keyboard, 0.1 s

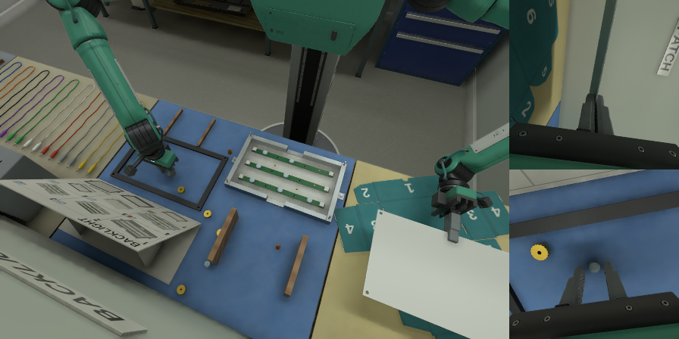R -323 764 429, 0 100 0, -92 0 38, 29. L 468 653 165, -37 0 -93, 1 -100 0, 1. Base. Camera 1549, -3 87 49, 100 3 0

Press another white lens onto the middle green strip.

R> f4 L> x1
